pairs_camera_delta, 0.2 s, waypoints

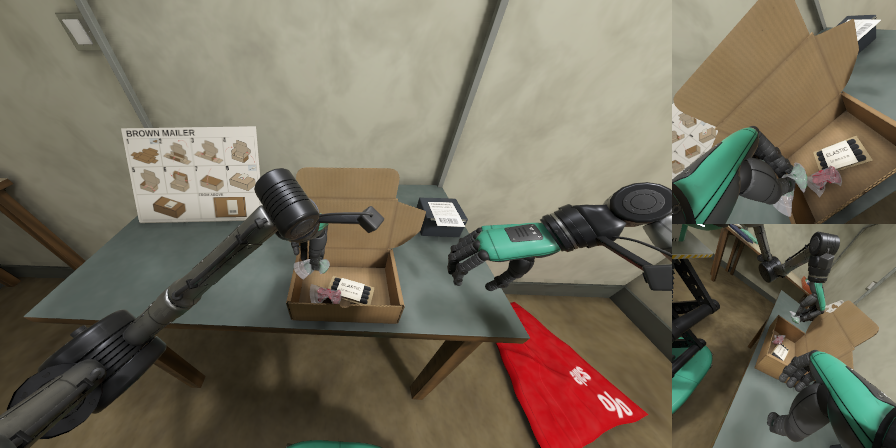R 258 107 417, -12 74 67, -97 -22 8, 45, tips 15 17 124, 21 76 125, 4 76 125, -13 77 122, -28 80 109. L -39 70 460, -4 80 60, -10 60 -80, 1, tips 13 -33 125, 21 -48 125, 4 -50 126, -12 -47 121, -28 -49 109. Base. Camera 1298, -1 -75 -66

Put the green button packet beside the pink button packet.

R: position x=+0 y=+0 z=+0 grip=-1 thumb thumb_x=+0 thumb_y=+0 thumb_z=+0 index index_x=+0 index_y=+0 index_z=+0 middle middle_x=+0 middle_y=+0 middle_z=+0 little little_x=+0 little_y=+0 little_z=+0 | L: position x=+55 y=+2 z=-1 rotation rx=+2.0 ry=+7.4 rz=+4.5 grip=-1 thumb thumb_x=+3 thumb_y=-19 thumb_z=-6 index index_x=-1 index_y=+7 index_z=-3 middle middle_x=+0 middle_y=+4 middle_z=-2 ring ring_x=+0 ring_y=+0 ring_z=+1 little little_x=+0 little_y=+0 little_z=+0 | base forward=+0 left=+0 turn_left=+0.0
